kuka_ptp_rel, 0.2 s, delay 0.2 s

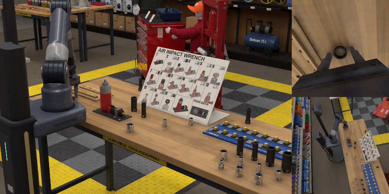R joints -45 49 99 0 32 136, 348 291 17, 0 0 -100, -100 2 0, 62. Torso joints 575. Base. Camera -1050 -1661 833, 68 66 -33, 70 -72 0

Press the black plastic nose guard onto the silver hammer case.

PTP_REL {A1 -0.03, A2 0.00, A3 -0.10, A4 -0.02, A5 0.14, A6 0.06}
GRIP(22.5)
